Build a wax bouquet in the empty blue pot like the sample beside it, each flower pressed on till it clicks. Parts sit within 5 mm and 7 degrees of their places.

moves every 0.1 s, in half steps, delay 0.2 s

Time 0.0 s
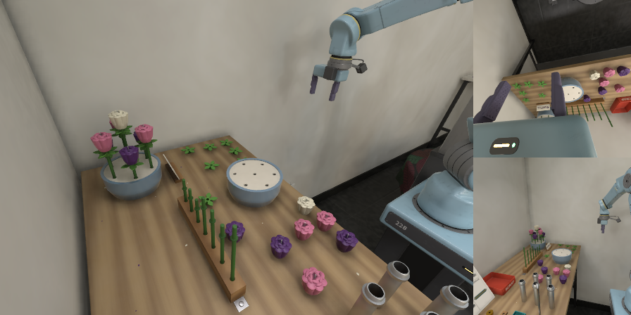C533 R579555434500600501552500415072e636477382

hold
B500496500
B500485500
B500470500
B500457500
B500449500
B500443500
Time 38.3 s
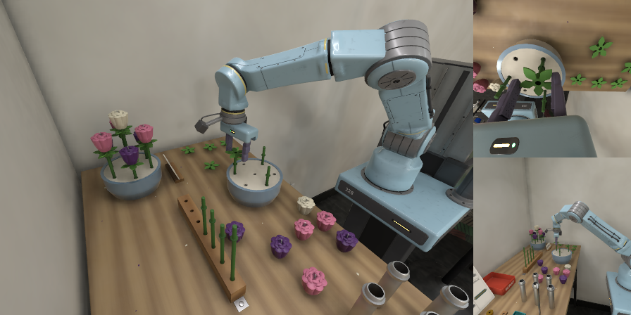C533 R498584392497600497429500571051e574512364

R500510500
R500510500
R500512500
R500512500
R500510500
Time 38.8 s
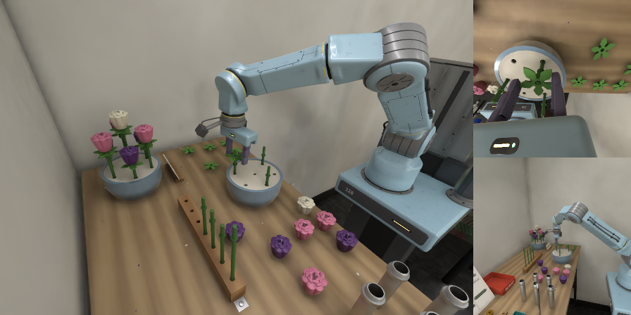C533 R498586392497600497429500571051e573513363

R500510500
R500510500
R500510500
hold
hold
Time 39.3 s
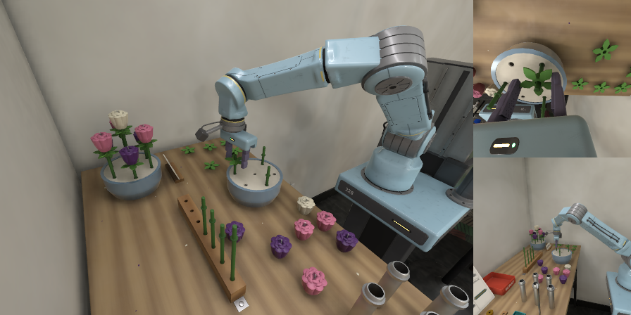C533 R498589392497600497429500571051e573514363

R500500500
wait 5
R500500500500500500512
hold
hold
hold
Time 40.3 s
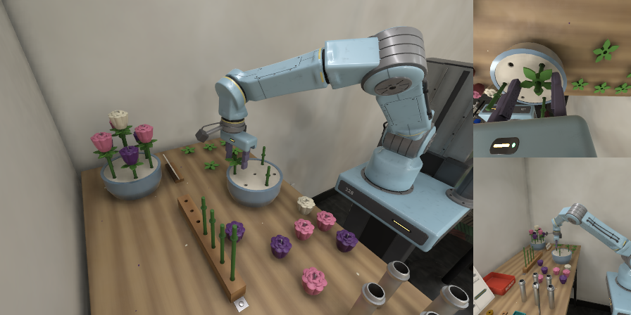C533 R498590392497600497429500571054e572514363

hold
hold
R497488503
R494476508
R496464511
R500458516500498500500
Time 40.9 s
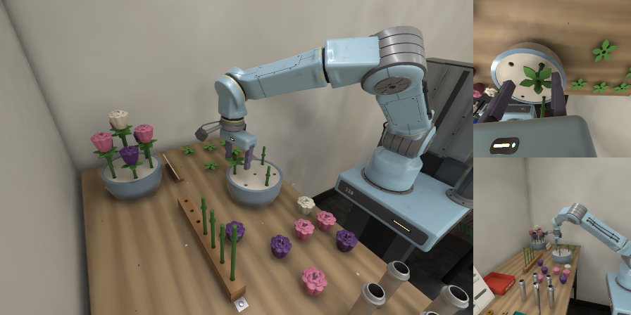C533 R497588392497600497429500571064e572514363

R505470538499486502500
R509492562495476505500
R511510571493468506500
R510520568493466504500
R509528562493464504500
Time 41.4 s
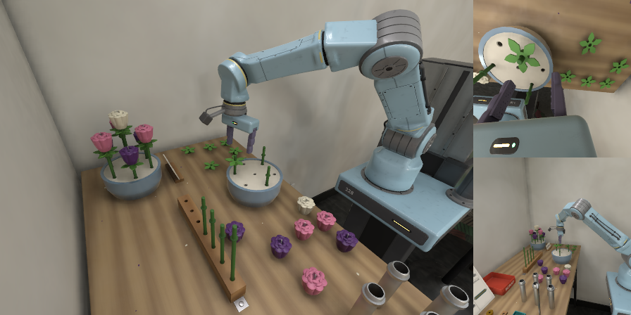C533 R498582403495600494421499561064e573508371

R510534559493464504500
R511538553493466504500
R508542552492466502500
R507550548492466502500
R508560543492466502500
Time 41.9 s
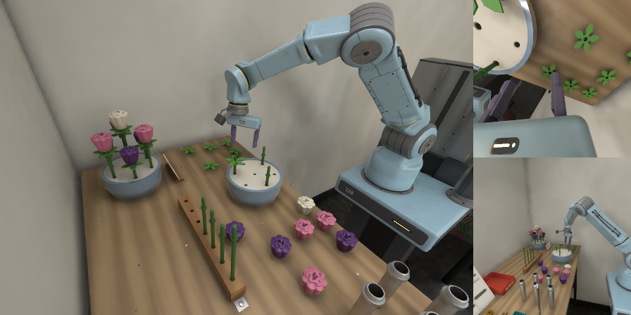C533 R501591418495599485405500532064e569505386

R507568531494474501500
R502566518496484501500
R500548508
R500530502
R502514500
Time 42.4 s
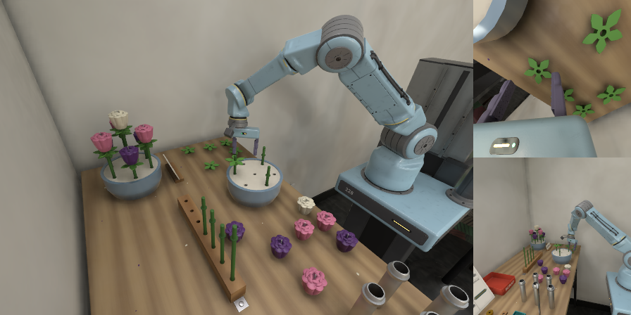C533 R503607427498598478400500509064e560511398

hold
R500500500
hold
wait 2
R502510500
R503520497500500498500
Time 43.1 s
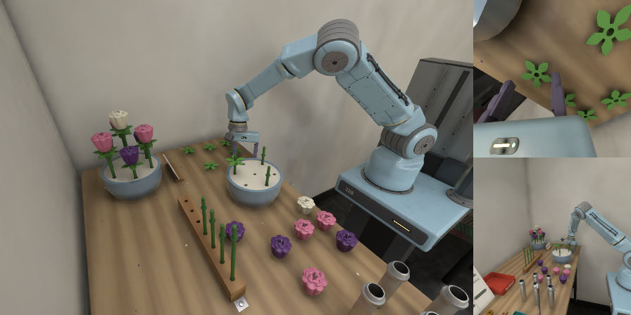C533 R503610427498598478400500509064e559513398

R503526497
R502524500
R502518501
R504510499500500500485
R504504499
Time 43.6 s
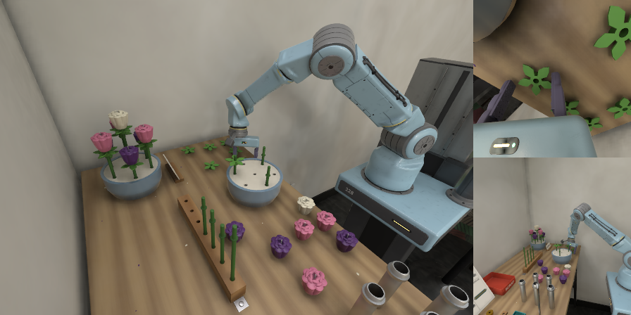C533 R504615427499598478400501509064e557515398

R504500499
hold
hold
R500500500500500500495
hold
